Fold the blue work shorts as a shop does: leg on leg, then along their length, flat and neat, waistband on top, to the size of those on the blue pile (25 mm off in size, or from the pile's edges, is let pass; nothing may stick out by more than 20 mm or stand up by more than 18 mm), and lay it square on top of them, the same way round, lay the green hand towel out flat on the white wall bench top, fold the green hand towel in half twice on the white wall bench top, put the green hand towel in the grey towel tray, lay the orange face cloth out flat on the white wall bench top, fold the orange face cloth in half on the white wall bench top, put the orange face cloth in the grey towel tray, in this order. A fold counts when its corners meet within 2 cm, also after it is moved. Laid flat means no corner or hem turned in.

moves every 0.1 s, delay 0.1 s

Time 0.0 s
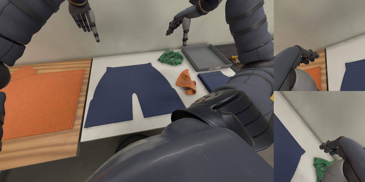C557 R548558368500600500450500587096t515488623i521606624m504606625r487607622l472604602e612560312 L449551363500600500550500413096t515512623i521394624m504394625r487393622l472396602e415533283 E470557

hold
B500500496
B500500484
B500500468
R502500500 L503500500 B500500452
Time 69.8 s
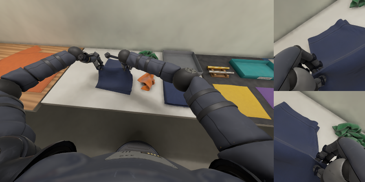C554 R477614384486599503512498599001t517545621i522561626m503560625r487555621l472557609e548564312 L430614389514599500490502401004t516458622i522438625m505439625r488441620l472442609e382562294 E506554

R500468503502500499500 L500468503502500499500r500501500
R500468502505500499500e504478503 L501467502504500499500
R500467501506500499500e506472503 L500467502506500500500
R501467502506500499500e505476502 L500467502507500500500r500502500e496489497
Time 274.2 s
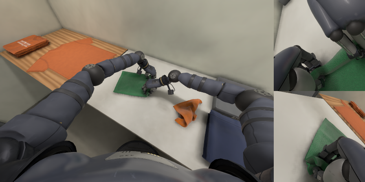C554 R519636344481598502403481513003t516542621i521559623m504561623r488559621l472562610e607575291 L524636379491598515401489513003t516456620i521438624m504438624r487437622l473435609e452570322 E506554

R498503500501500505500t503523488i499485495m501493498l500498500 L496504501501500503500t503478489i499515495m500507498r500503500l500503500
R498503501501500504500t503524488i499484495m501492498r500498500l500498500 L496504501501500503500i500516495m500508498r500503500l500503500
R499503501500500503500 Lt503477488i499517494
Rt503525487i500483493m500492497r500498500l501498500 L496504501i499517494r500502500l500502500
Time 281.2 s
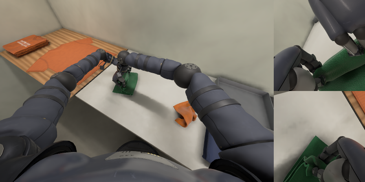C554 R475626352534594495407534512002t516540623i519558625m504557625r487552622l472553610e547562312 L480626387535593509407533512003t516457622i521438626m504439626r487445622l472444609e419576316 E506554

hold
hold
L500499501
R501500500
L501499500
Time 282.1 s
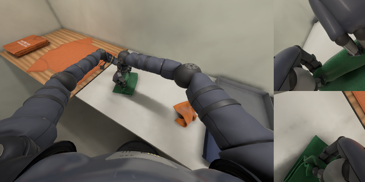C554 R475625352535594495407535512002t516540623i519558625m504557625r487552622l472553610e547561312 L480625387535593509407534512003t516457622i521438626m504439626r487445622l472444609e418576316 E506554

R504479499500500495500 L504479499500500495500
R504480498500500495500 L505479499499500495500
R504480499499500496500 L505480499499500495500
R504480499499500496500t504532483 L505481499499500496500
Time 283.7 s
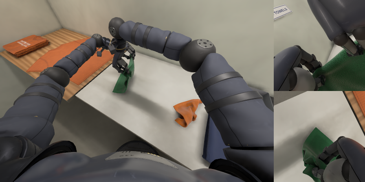C554 R485590350555583493418556511002t516540623i519557625m504557624r487552622l472553610e545540312 L490590385556583506417555511002t516457622i521438626m504439626r487445622l472444609e414569316 E506554

R506481498499500497500 L507481498500500497500
R506482499500500497500 L506482498500500497500
R504488499500500498500 L504488499
hold
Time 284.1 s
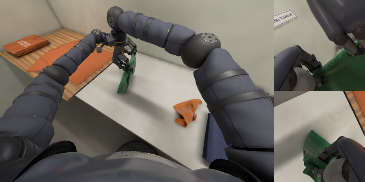C554 R488583350558581492420559510002t516540623i519557625m504556624r487552622l472553610e545536312 L493583385559581506419558511002t516457622i521438626m504439626r487445622l472444609e414568317 E506554

hold
hold
hold
hold
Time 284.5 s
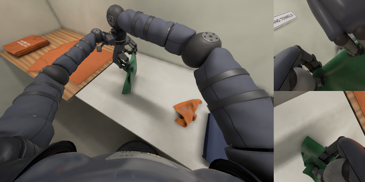C554 R488583350558581492420559510002t516540623i519557625m504556624r487552622l472553610e545536312 L493583385559581506419558511002t516457622i521438626m504439626r487445622l472444609e415568317 E506554

hold
R500500500 L500501499
hold
L500500500
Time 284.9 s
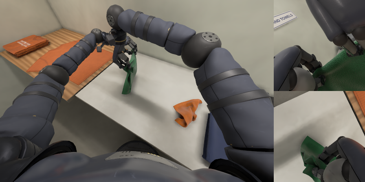C554 R488583350558581492420559510002t516540623i519557625m504556624r487552622l472553610e545536312 L493584385559581506419558511002t516457622i521438626m504439626r487445622l472444609e414568317 E506554

hold
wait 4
R501495500 L501495499
R502490499500500499500 L502490499499500499500
R503488499500500498500 L502487499
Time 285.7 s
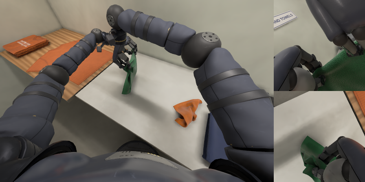C554 R488582350559581492420559510002t516540623i519557625m504556624r487552622l472553610e545535311 L493582385559580506419558510002t516457622i521438626m504439626r487445622l472444609e415567317 E506554

R502488499 L503488499500500498500
R502488499500500498500 L503488500e499493501
R502489499 L502489500500500498500
R501493499 L501493500
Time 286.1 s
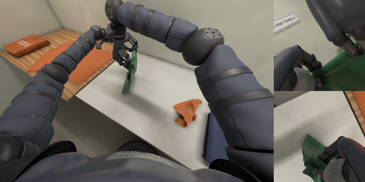C554 R489577350561579492422561510002t516540623i519557625m504556624r487552622l472553610e544533311 L495577385561579506421560510002t516457622i521438626m504439626r487445622l472444609e414565317 E506554

hold
hold
hold
L500499500
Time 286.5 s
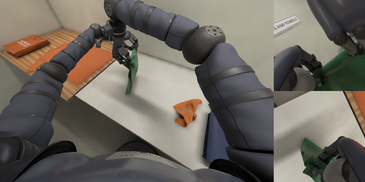C554 R489576350561579492422561510002t516540623i519557625m504556624r487552622l472553610e544532311 L495576384561579506421561510002t516457622i521438626m504439626r487445622l472444609e414565317 E506554

hold
hold
hold
hold
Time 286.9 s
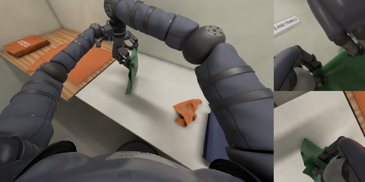C554 R489576350561579492422561510002t516540623i519557625m504556624r487552622l472553610e544532311 L495576385562579506421561510002t516457622i521438626m504439626r487445622l472444609e414565317 E506554

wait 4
R506504499e507498501 L506505498
R512509498 L511510497
R515511497 L514512497
R514512497 L514512497
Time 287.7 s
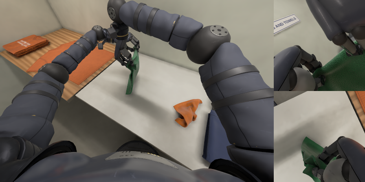C554 R493579349561579492422561510002t516540623i519557625m504556624r487552622l472553610e549533312 L498579384561579506421561510002t516457622i521438626m504439626r487445622l472444609e416567318 E506554

R513512497 L514512497
R512512497 L512512497
R512512497 L512512497
R513512497 L513512497
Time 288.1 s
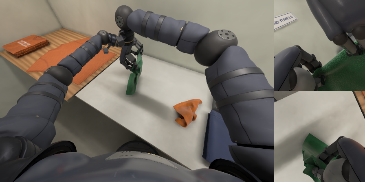C554 R499584348561579492422561510002t516540623i519557625m504556624r487552622l472553610e556536312 L504584383561579506421561510002t516457622i521438626m504439626r487445622l472444609e418570318 E506554

R514512497 L513512497
R513512497 L513512497
R512512497 L512512497
R512512497 L512512497
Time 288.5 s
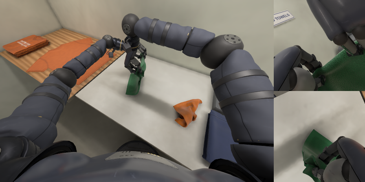C554 R504590347561579492422561510002t516540623i519557625m504556624r487552622l472553610e563539313 L510590381561579506421561510002t516457622i521438626m504439626r487445622l472444609e421573318 E506554

R513512497 L512512498
R513512498e513504499 L512512498
R512512498e511502499 L512513497
R511513497 L512514497
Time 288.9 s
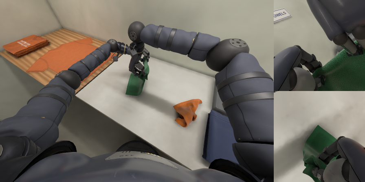C554 R509595346561579492422561510002t516540623i519557625m504556624r487552622l472553610e568541312 L515595380562579506421561510002t516457622i521438626m504439626r487445622l472444609e424576318 E506554

R511513497 L511514497e506503501
R511513498 L511513497500500501500e506502501
R512513497 L511512498
R511514497500500501500 L511514497
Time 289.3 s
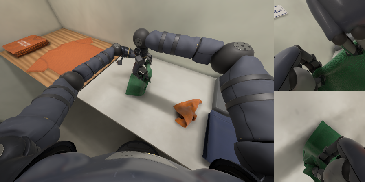C554 R514601344561579492422561510002t516540623i519557625m504556624r487552622l472553610e573543312 L520601379561579505421560510002t516457622i521438626m504439626r487445622l472444609e427577318 E506554

R510514498 L510514498
R507515498 L507516498500500501500
R502516499500500501500 L502516499
R497516501 L497515500501500501500
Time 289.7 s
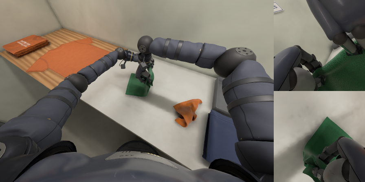C554 R517607344560580492421560510002t516540623i519557625m504556624r487552622l472553610e577547311 L522608379560580505420559510002t516457622i521438626m504440626r487445622l472444609e430581317 E506554

R492514502 L491514502
R488512502500500501500 L488513502
R486511502 L486511503500500501500
R486511502 L486510503
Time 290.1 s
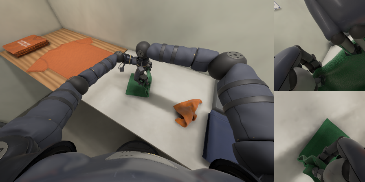C554 R513613345559581492420559510002t516540623i519557625m504556624r487552622l472553610e573551312 L518613380559580506419558510002t516457622i521438626m504440626r487445622l472444609e430583316 E506554

R487511502 L487511502
R487511502501500501500 L487511502
R487511503e488504502 L486511503500500501500e496499499
R486511503e487504501 L486510503
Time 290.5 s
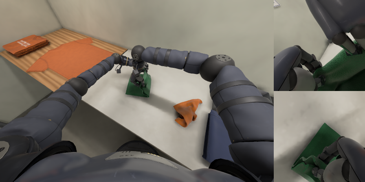C554 R507618346558581492420559511002t516540623i519557625m504556624r487552622l472553610e567553313 L512618381558581506419558510002t516457622i521438626m504440626r487445622l472444609e428584315 E506554

R486510503500500501500e487505501 L486510503500500501500
R486510502 L486511502
R486510502 L486510503
R486509502 L486508503500500501500
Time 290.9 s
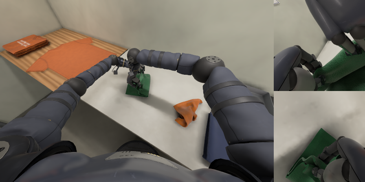C554 R501622347557582492419558510002t516540623i519557625m504556624r487552622l472553610e561556313 L506623382558581506418557510003t516457622i521438626m504440626r487445622l472444609e427584315 E506554

R491506501 L492505501
L497502500
hold
hold
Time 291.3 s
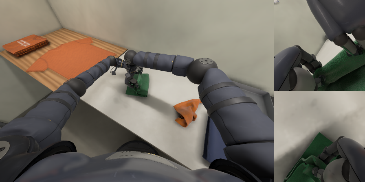C554 R499624347557582492419558510002t516540623i519557625m504556624r487552622l472553610e559557313 L504624382557582506418556510003t516457622i521438626m504440626r487445622l472444609e427585315 E506554

hold
hold
R498501501 L499501500
R496503502 L498503501
R495504502 L497504501
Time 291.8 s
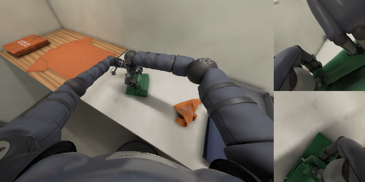C554 R498624348557582492419558510002t516540623i519557625m504556624r487552622l472553610e557557313 L503624383557582506418556510003t516457622i521438626m504440626r487445622l472444609e427585315 E506554

R495504502500500501500t504531484 L497504501
R496502501501500504500t502523489i501485494m500494498r500502500l500503500 L497502501501500503500t500495498i500508497m501504498r500498500l500498500
R497500500501500507500t500507497i502495498m500499500r500506500l499507500 L497500500501500507500t500505501i500503499m501500499r500494500l500494500
R498499500501500509500t499491501i502505500m500507501r500511500l499512500 L497498500501500509500t499513502i500498499m500497499r500492499l500492500
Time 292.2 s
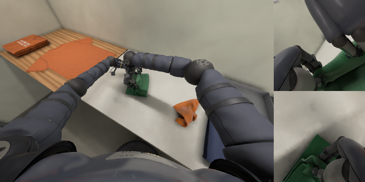C554 R496625348554584493417555511002t516540623i520557625m504557624r487553622l472554610e559559313 L502626383554584507416554511003t516457622i521439626m504439626r487444622l472443609e427584315 E506554

R497499500501500509500t498493501i501503500m500504501r500508500l500506500 L497498501501500509500t499512502i500498500m500497500r500493500l500492500
R496499500501500509500t498486501i500510500m500510500r500509500l501509500 L496499501501500509500t499514501i500493500m500494500r500492500l500492500
R496499500501500509500t499493501i500504500m500503500r500504500l501504500 L496499501501500509500t500507501i500496501r500495500l500495500
R497498501501500509500t500491500i500508500m500507500r500508500l501508500 L497498500501500509500t500506500i500494500m500494500r500494500l500494500
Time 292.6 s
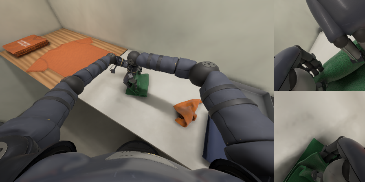C554 R494625349542590494410543511019t515530624i521564625m504564625r487564622l472565610e564561312 L500626383543590508410542511022t515472624i521435625m504435625r487435622l472433609e425580316 E506554

R497498501501500509500t500497500i500502500m500502500r500504500l500504500 L497498500501500509500i500497500e496487503
R497498500501500509500t500494500i500507500m500507500r500507500l500508500 L497497500502500508500t500505500i500495500m500495501r500494500l500494500
R497498500501500508500t500498500i500503500m500503500r500503500l500504500 L497498500502500508500t500503500m500497500r500497500l500497500
R497498500501500508500t500494500i500507500m500507500r500506500l500507500 L497498500501500509500t500505500i500494500m500495500r500494500l500495500
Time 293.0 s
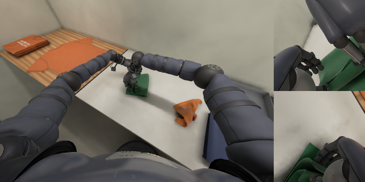C554 R492625349530595496405530512031t515524624i521570625m504570625r487570622l473572610e569564311 L498625384531595510405530512032t515477624i521430626m504429625r487429622l472427609e423575317 E506554

R496497500501500509500t500497500i500503500m500503500r500503500l500503500 L497497501501500509500i500497500m500497500r500497500
R497498501501500509500t500493500i500506500m500506500r500506500l500506500 L497497500501500509500t500506500i500494500m500494500r500494500l500494500
R497497501502500509500t500497500i500502500m500503500r500503500l500503499 L497497500501500509500t500503500i500497500m500497500r500497500l501497500
R497497500502500509500t500493500i500506500m500506500r500507500l500506499 L497497500501500509500t500506500i500494500m500494500r500494500l501495500
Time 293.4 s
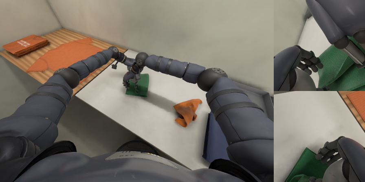C554 R490624349517598497402518512042t515518624i521576625m504576625r487576622l473578610e574567310 L496624384518598511402516512043t514482624i521424626m504424625r487424622l472421609e423571319 E506554

R497497500501500509500t500497500i500503500m500503500r500503500l500503500 L497496500501500508500t501503500i500497500m500497500r500497500l500497500
R497497500501500509500t501493500i500507500m500506500r500506500l501504500 L497497500501500508500t501507500i500494500m500494500r500494500l500496500
R497497501501500509500t501497500i500503500m500503500r500502500l500502500 L497496501501500509500t500503500i500497500m500497500r500497500l500497500
R497497500501500509500t500493500i500506500m500506500r500506500l501503500 L497496501501501509500t500507500i500494500m500494500r500494500l501496501
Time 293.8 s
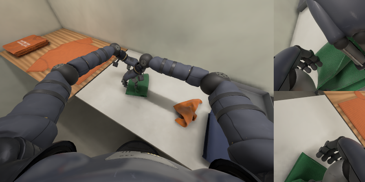C554 R488623350504600500401504513054t515513624i521581625m504581625r487581622l473583609e578571308 L494623384505599513401504512053t515487624i521419626m504419625r487418622l472417609e425567320 E506554

R498497500501500508500 L497496500501501508500
R499498500t500496500 L498498500501500505500t500504500
Rl500501500 Ll500498499
hold
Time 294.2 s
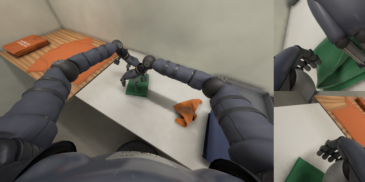C554 R487622350495600501401495512063t515508624i521586625m504586625r487586622l473586609e580573307 L493622384496599514401494513063t515493624i521414626m504414625r487414622l473413610e425564321 E506554

Rl500501500 Ll499498499
R501499500l500501500
R505499499500500501500l500501500 L501500500
R510500498l499502500 L502500500500500501500
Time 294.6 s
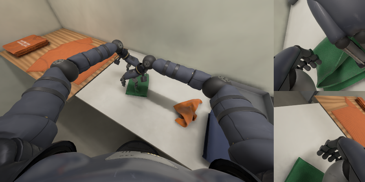C554 R487622350495600501401495512064t515507624i521586625m504586625r487586622l473587609e581573306 L493622384496599514401494513064t515493624i521414626m504414625r487414622l472411609e426564321 E506554

R512501497 L503499500
R512502497500500501500 L503499500500500501500
R512503497 L502500500e502495501
R511504498 L502501499500500501500
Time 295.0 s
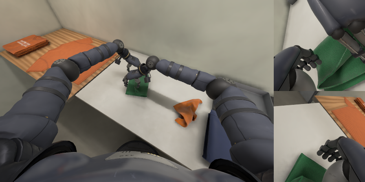C554 R492622349493600501401493512064t515507624i521586625m504586625r487586622l472589609e586574304 L494622385494599514401493513064t515493624i521414626m504414625r487414622l472411609e427563322 E506554

R510506499 L502501499
R507509498 L502502499
R503510499 L501503500
R499510500 L499503500
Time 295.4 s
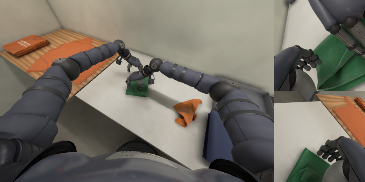C554 R496625348493600501401493512064t515507624i521586625m504586625r487586622l472589609e588576302 L495623384494599514401492513064t515493624i521414626m504414625r487414622l472411609e428563322 E506554

R494507501 L497502500
R490504501 L494502501
R488502502 L493502501
R487501502 L493502501
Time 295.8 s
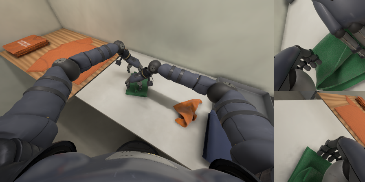C554 R493628349494600500401494512064t515507624i521586625m504586625r487586622l472589609e585577303 L493624385494599514401492513064t515493624i521414626m504414625r487414622l472411609e427564321 E506554

R487500502 L493501501
R488499502 L492501501
R488499502 L491500502
R488500503 L492500502
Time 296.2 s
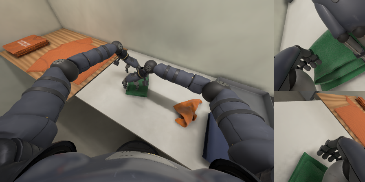C554 R488628349494600500401494512064t515507624i521586625m504586625r487586622l472589609e580578305 L490624385494599514401492513064t515493624i521414626m504414625r487414622l472411609e425564321 E506554

R488500503 L492500502
R488499502 L492500501
R488499502e489497504 L492500501
R488500502e490497503 L492499501
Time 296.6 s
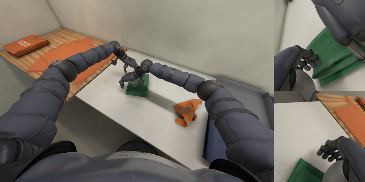C554 R483628351494600500401494512064t515507624i521586625m504586625r487586622l472589609e575577306 L486624386494599514401492513064t515493624i521414626m504414625r487414622l472411609e423564320 E506554

R488500502e489498503 L492499501
R489500502 L493500502
R493500501 L495500501
hold
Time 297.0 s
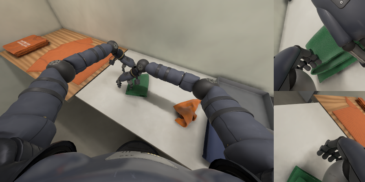C554 R478628352494600501401494512064t515507624i521586625m504586625r487586622l472589609e571577308 L483625387494599514401492513064t515493624i521414626m504414625r487414622l472411609e422564320 E506554

hold
R501500500
hold
hold
